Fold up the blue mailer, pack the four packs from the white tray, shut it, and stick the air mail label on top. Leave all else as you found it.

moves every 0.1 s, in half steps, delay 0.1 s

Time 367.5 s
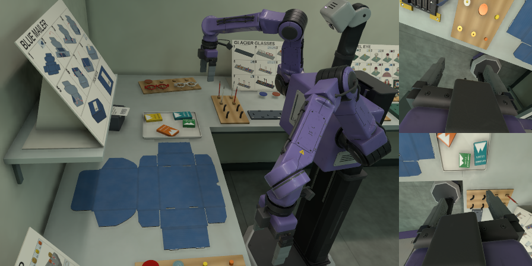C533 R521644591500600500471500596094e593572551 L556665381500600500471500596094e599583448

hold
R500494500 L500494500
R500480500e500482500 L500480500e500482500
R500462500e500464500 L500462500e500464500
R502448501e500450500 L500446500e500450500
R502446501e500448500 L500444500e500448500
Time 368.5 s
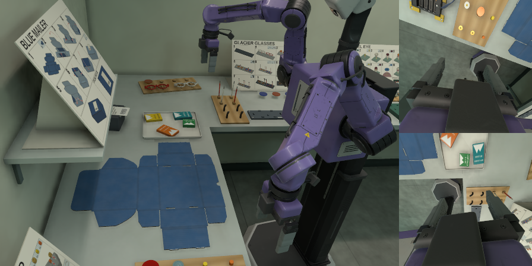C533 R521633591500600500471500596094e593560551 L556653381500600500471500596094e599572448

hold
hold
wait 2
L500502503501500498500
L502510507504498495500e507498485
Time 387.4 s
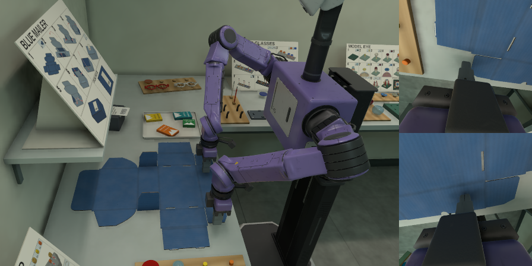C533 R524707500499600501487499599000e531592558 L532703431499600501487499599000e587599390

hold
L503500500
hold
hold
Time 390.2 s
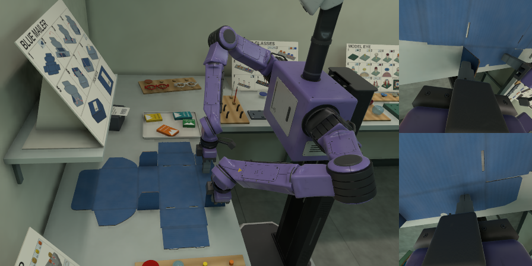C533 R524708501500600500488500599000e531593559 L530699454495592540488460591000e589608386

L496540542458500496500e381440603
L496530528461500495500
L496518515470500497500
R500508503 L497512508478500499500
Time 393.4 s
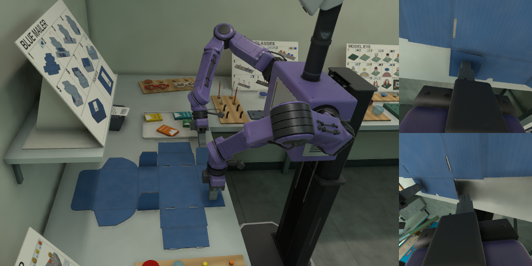C533 R521699524512587452489549586000e537604615 L529707463499600504487495599000e562593411

R508506433518502506500e465446385
R507524432530500503500e465450352 L499512502501502498500
R506540434539500505500e470458328 L500512500
R505546441542500504500
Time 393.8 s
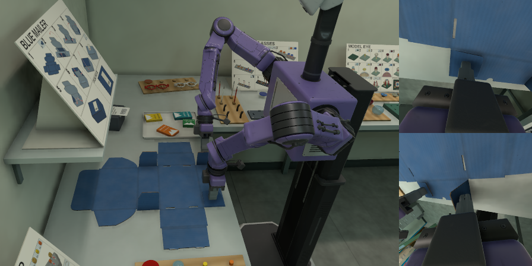C533 R522699513505591460488541591000e532594597 L529707463499600504487496599000e562593411

R506540456542500504500
R504528472539500505500
R502516484531500506500
R499512492522500504500 L500506497503500500500
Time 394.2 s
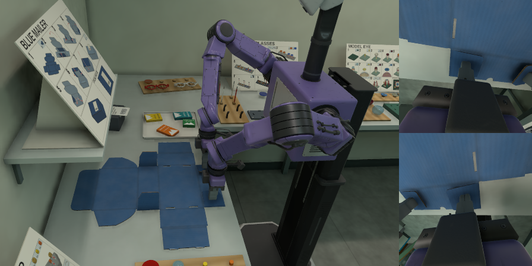C533 R523706504503599484488516598000e530590570 L529707463499600505487495599000e562593411

R498510496 L502480481512500501500
R498504503 L504452458520500503500e586510415
R495480519491500498500 L508436430e611512401
R494454541481500498500 L505442415507502500500
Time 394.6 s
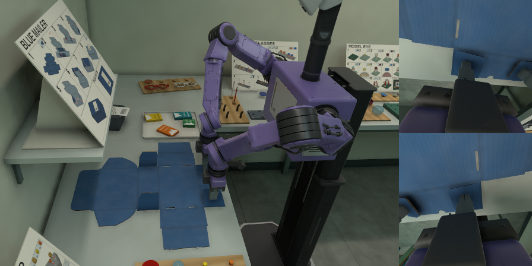C533 R524707503501600494488507599000e532590562 L529704461498599510487490599000e568594404

R489438570e513468624 L468460430496516499500
R490438588493500502500 L426478461487530500500
R495440572507500510500 L402492496484540501500
R505440536519500522500 L405502518486544502510
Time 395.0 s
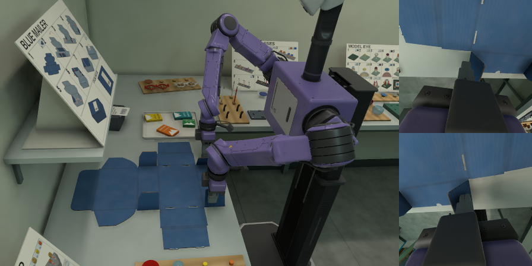C533 R522698513501599485488515598000e534585580 L525696448498599512495488599000e578595396

R517448498521502531500 L426510541489546501500e419512559
R527462475517502533520 L445514561490546503523e424516563
R525484474509502527500 L458518578492546501500e428516568
R516502482504500518519 L463524590492546501519e431522570
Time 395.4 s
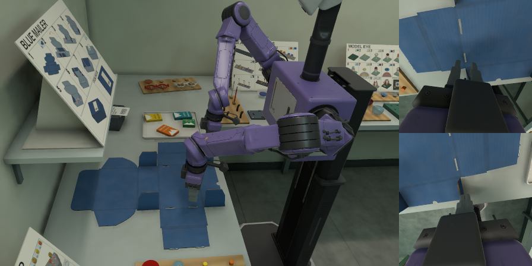C533 R524689516485599495487503599008e546571573 L510697454500600504522496598029e564596406

R506508492 L469540600494546501500
L476554597496544502512
L486550570500532503500
L495536536
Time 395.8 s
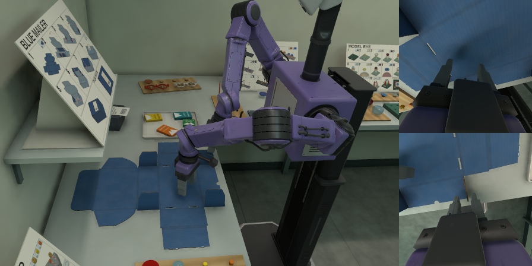C533 R526689513477597497487500599027e551568564 L505703470501600499548500588060e552601419

L500518510
hold
hold
hold
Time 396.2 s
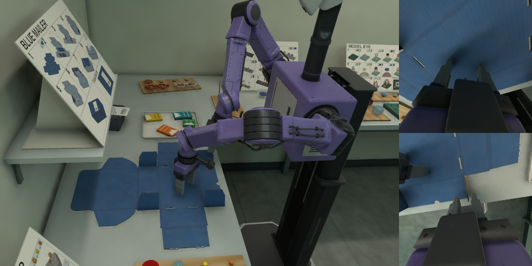C533 R526689513477597497487500599027e551568564 L504708475500600500554500584060e549604423

hold
R493524502e486514489 L500504500
R486546502 L499506502
R484554501501500498500 L497508500
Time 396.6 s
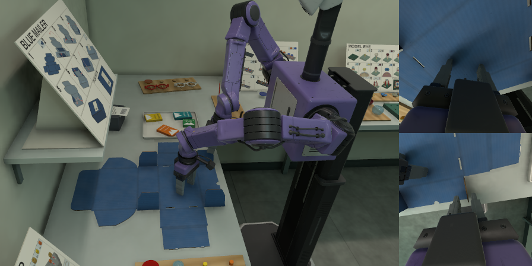C533 R526691513477597497487500599027e550569564 L504708475500600500554500584060e549604423

R488544499 L497508500
R493526500 L497510500
R497514500500500500472 L497512500
L497514500500498500500
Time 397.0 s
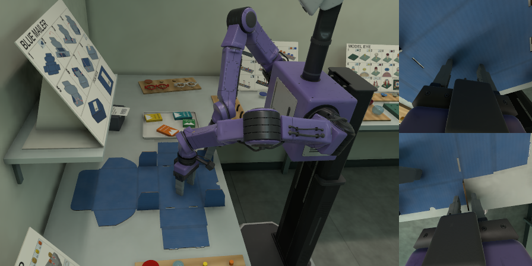C533 R524698513478598497487500599027e547573558 L504708475500600500554500584060e548605423

hold
hold
R496502499498500499500
R491498498500500490500
R487494497501500478500
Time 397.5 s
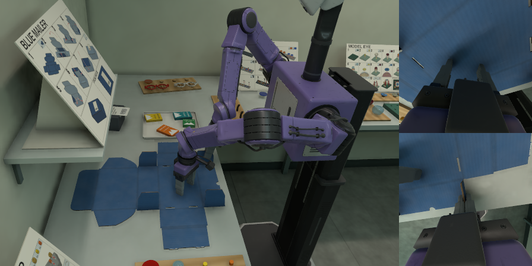C533 R524698513478598497487500599006e547573557 L504708475500600500554500584060e548605423

R481490498504500468500
R478490499505500461500
R477490497506500456500
R475490496505502454500e447574545
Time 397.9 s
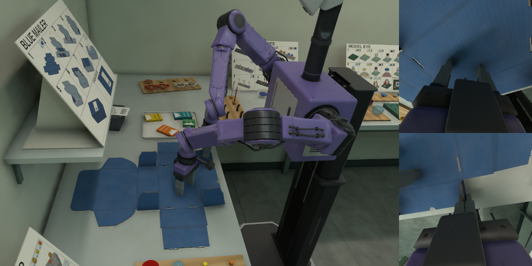C533 R522697513495600500487500599006e537580569 L504708475500600500553500585060e548605423

R474492495507502452500
R471494495507502452500
R469498494505502451500
R466502494505502454500
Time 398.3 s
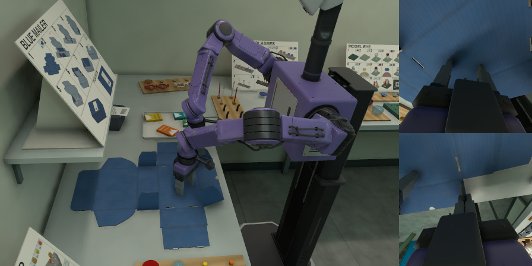C533 R518694513525597504487500599006e529593575 L504708475500600500553500585060e548605423

R458510493505502464500
R446518491503500480500
R439530491503500492500
R438540492504502495500
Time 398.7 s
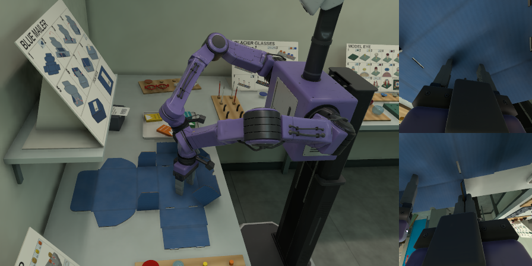C533 R513694512549587506487501599007e524605570 L503708475499600500553500585060e548605423

R445548493504502495500
R458554496502500494500
R474552498
R487548497501498498500 L500506500498506499500
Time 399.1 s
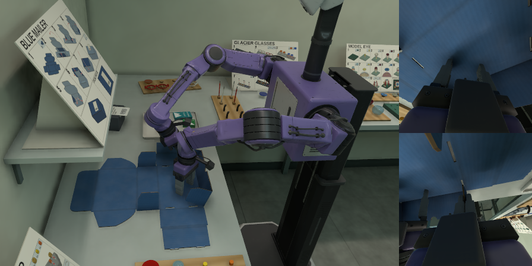C533 R502697511553584506487501599006e523614563 L503708475500600500553500585060e548605423

R498540499503500500500 L500476500498526499500e508496486
L498438499500550500490e518482476
L500404500500568500500e528470466
L506396499500574500492e531468466
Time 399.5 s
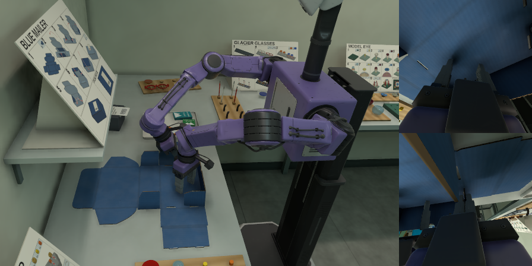C533 R500702510555583507487501599006e523619560 L504704475500600500564500577050e549604422

L520406500500578500500e532472464
Re498508506 L539420502500578500500e535476461
L566446503498572499500e535482461
L578474504498560499500
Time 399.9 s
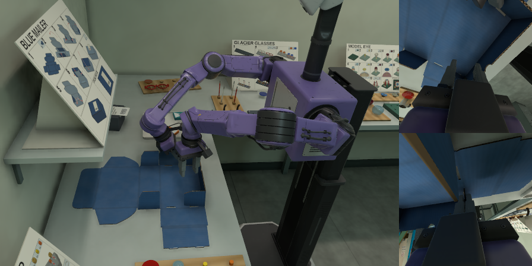C533 R500702510554584507487500599006e523619560 L507687475499600500592501540042e555599415

L560506503498538499500
L532530502501518498497
L508548499500506497497
L500556500
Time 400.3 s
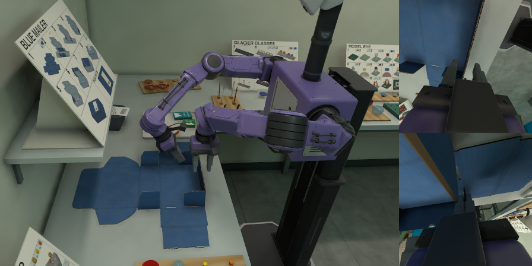C533 R500702510554584507487500599006e522620561 L518686476499600500599501514039e559598411

L498546499
L499532502500500500461
hold
L497508500
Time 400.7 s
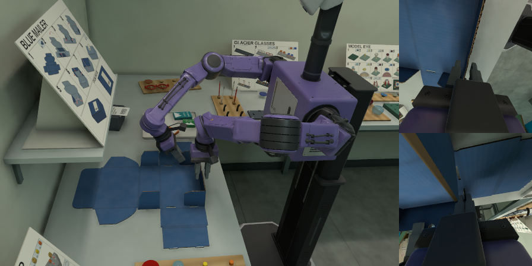C533 R500702510554584507487500599006e523620561 L518694476500600499599500513009e556601412

L496506499
Le501508496
hold
hold
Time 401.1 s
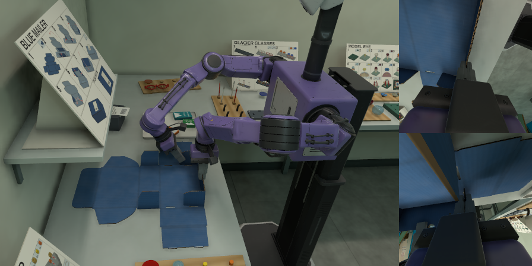C533 R500702510554584507487500599006e523620561 L518694476501600500599500511002e556602412

hold
R497502500500500500500
hold
hold
hold
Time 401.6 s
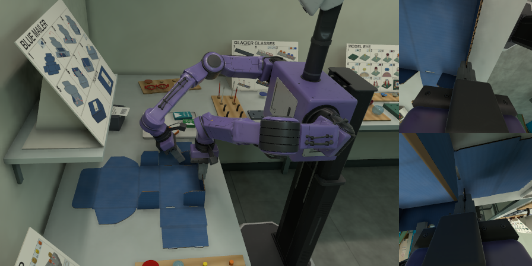C533 R499702510554584506488500599006e523620561 L518694476501600500599499512002e556602411

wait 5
R498502499500500500522 L498510499
R496494499 L500512500500498503500
R486460499500496500500 L502516501500500503500
R471424495498490503500 L502518501500502500500
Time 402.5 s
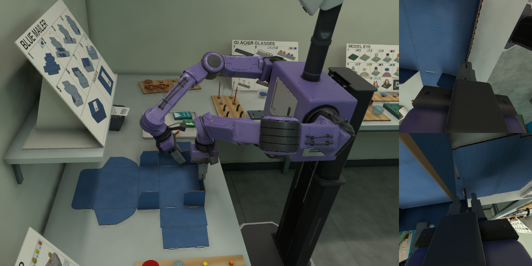C533 R500702510554584507487500599028e523620561 L518694476500600499599500512002e557602411

R455420496491468508500 L502518501
R444438497482444514512 L502518501501502498500
R437462500475420519500
R433478499470408522513e502496497
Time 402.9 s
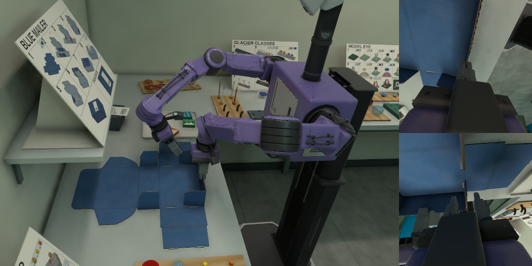C533 R493689510549587511471504596040e524615559 L519694476499600499599501512002e557602411

R433488499468402526500e497494513
R431494498468402526514e496496525
R431498495468400526500e496496532
R432504493468402526513e492502540
